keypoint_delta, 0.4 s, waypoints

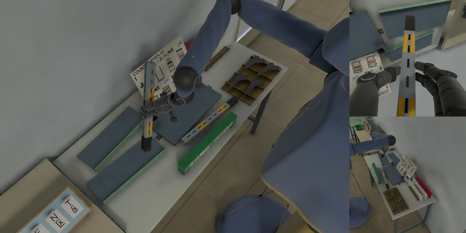R -123 1091 803, -59 77 25, -74 -38 -56, 28, tips 0 -26 176, 15 25 177, -15 25 178. Base. Camera 1399, -1 81 58, 100 1 0

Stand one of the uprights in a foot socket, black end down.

R508495536478447555506480558t500523490i500482494m500482493 B500500500
